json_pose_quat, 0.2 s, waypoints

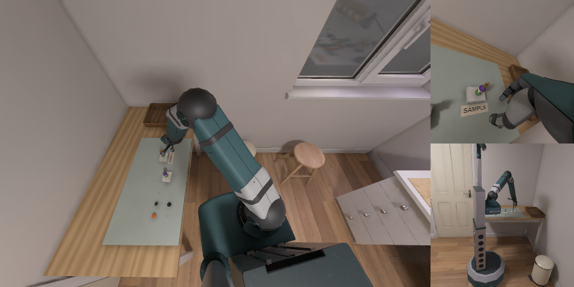R 531 336 148, -1 0 -100, 83 55 -1, 21, tips 15 21 124, 15 71 125, 6 43 74. Base. Camera 10 159 892, 55 -11 -83, -20 -98 0
{"arm": {"position": [0.531, 0.336, 0.148], "rotation": [0.003, -0.472, -0.882, 0.002], "gripper": 0.021, "thumb": [0.015, 0.021, 0.124], "index": [0.015, 0.071, 0.125], "middle": [0.006, 0.043, 0.074]}, "base": [0.000, 0.000, 0.000]}

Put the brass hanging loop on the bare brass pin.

{"arm": {"position": [0.573, 0.319, 0.133], "rotation": [-0.001, -0.498, -0.867, 0.001], "gripper": 0.017, "thumb": [0.015, 0.023, 0.124], "index": [0.015, 0.069, 0.125], "middle": [0.006, 0.044, 0.074]}}
